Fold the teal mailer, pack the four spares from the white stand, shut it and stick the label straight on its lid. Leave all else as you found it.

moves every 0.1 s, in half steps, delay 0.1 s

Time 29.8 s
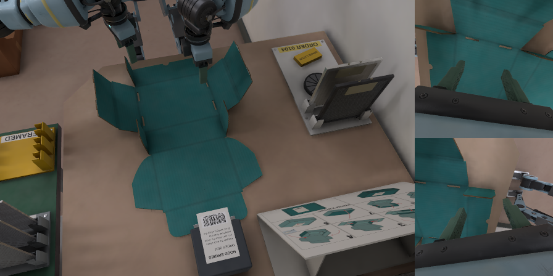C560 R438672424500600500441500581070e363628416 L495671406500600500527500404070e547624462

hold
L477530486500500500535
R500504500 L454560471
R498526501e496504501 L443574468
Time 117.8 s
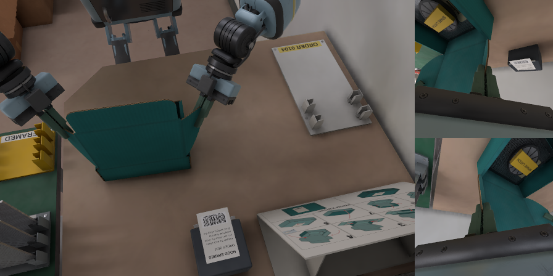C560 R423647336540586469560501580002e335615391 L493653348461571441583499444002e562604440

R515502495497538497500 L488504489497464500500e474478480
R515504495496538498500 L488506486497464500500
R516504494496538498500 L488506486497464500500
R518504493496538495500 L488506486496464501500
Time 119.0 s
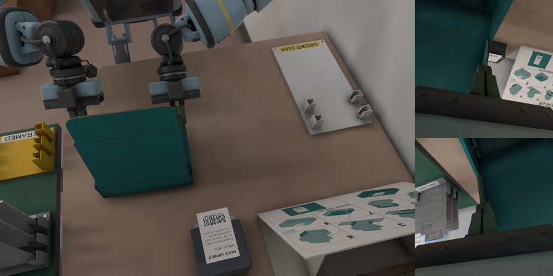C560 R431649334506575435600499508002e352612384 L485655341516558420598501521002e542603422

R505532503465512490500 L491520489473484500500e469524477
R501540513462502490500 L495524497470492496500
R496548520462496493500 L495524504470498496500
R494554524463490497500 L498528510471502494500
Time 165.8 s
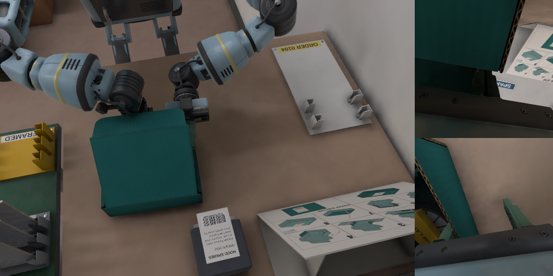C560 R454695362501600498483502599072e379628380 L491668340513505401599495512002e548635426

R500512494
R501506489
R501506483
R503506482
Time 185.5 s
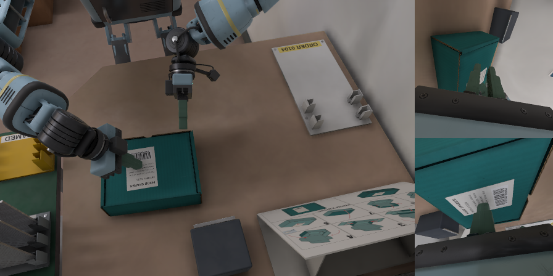C560 R457676332550587507486500599000e374631381 L487665353501550414507414450014e548603426

L588480474526504509500e549464556
R498496501 L583480473528506508500e547486552
R498484501 L580476473525506507500e541498544
R497482515 L557484483518504506500e524498527
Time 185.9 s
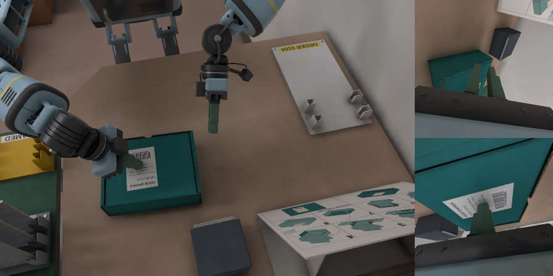C560 R457677332550586507485500599000e374631381 L506661347496566425511426434014e558596438

R496490535 L525492492
R491498548
R491502550 L497500500500500500500
R495510536
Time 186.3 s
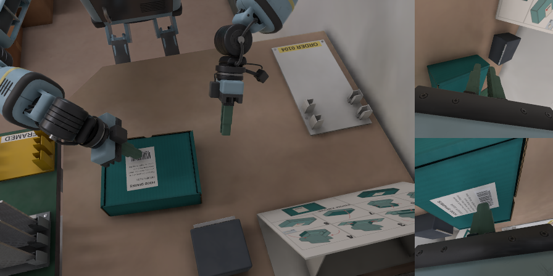C560 R455675340550587507486500599000e368631381 L511659346494570429511430430014e561596441

R499520517
R500518503
hold
R502478499
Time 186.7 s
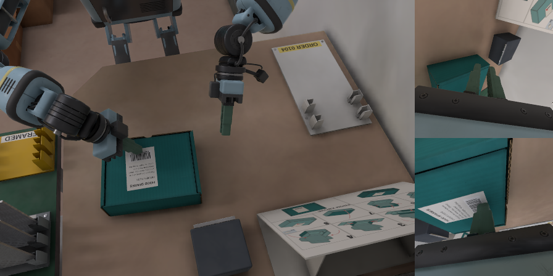C560 R455678343550586507486500599000e364633382 L511659346493570429511430430014e561596441

R502446499
R502446499e502468496
R500476500
hold
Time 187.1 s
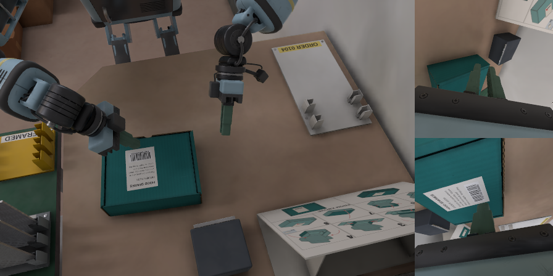C560 R455669343550587507485500599000e364628381 L511659346493570429511430430014e561596441

hold
R465488493500500500540 L500500500500500500540
R429474488500500500540 L501500502500500500540
R412468484500500500540 L498500501500500500540
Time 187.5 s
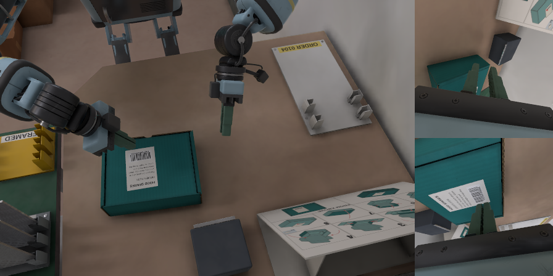C560 R450668342549587507486500599009e362628382 L511659346493570429511430430027e561596441

R414470487500498500540 L498500501500500500540
R416470486500498500540e443480517 L500500500500500500540
R416470486500500500540e448478516 L502500499500500500540
R416470486500500500540 L500500500500500500533
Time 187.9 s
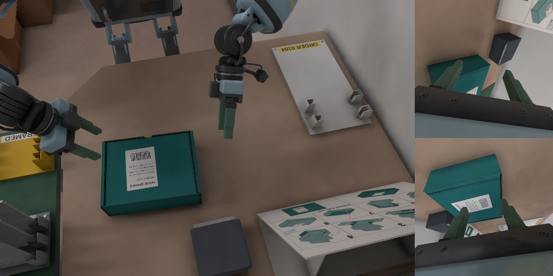C560 R432661339550586507485500599067e349625385 L511659346493570429511430430085e561596441

R422472486500500500536 L500500500
R451480489
R485494497
hold
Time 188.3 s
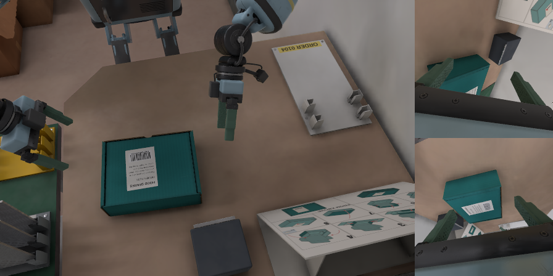C560 R418656336550586507485500599110e341623388 L511659346493570429511430430110e561596441

hold
hold
hold
R500500500
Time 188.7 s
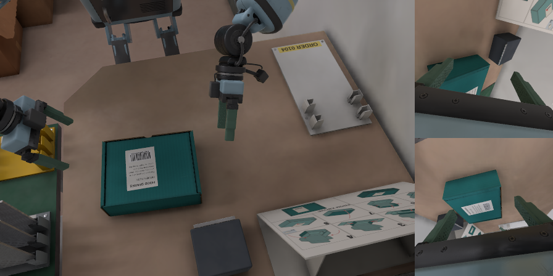C560 R419656336550586507485500599110e341623388 L511659346493570429511430430110e561596441

hold
hold
hold
hold
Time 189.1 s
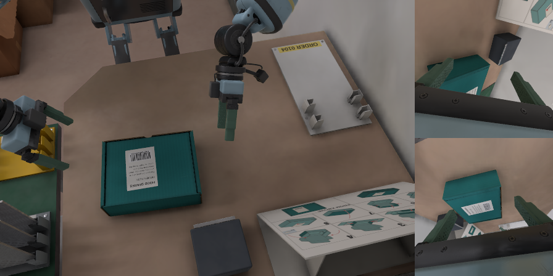C560 R419656336550587507485500599110e341623388 L511659346493570429511430430110e561596441

done
